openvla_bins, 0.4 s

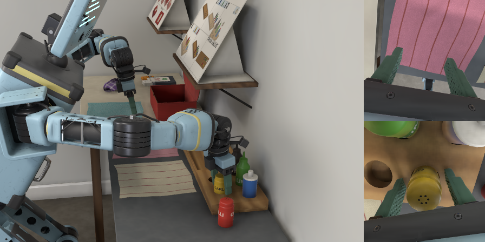R 126 203 1566, 11 90 42, 48 32 -82, 62. L -192 -53 1969, 16 91 38, 17 36 -92, 66. Base. Camera 798, 1 -93 -35

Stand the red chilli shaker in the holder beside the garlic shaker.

124 97 108 128 117 124 143 128 128 128 128 128 128 154 128 128 128
